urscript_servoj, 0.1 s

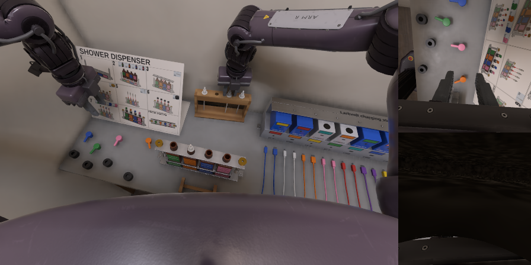R joints 101 21 -119 77 -64 9 151, 590 -128 151, 12 -1 -99, -6 -100 0, 30. L joints 118 59 -122 104 -79 12 -151, 469 322 226, 0 0 -100, 98 -22 0, 35. Torso joints 806. Base. Camera 122 1 679, 48 -1 -88, -1 -100 0
servoj([1.7607, 0.3605, -2.0761, 1.3398, -1.1149, 0.1600, 2.6288]) # right
rq_move(186) # right
servoj([2.0624, 1.0318, -2.1290, 1.8117, -1.3837, 0.2032, -2.6320]) # left
rq_move(173) # left
set_torso([0.806])
set_base([0.000, 0.000, 0.0000])

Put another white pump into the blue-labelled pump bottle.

servoj([1.7608, 0.3581, -2.0761, 1.3361, -1.1168, 0.1621, 2.6274]) # right
rq_move(195) # right
set_base([0.000, 0.000, 0.0001])
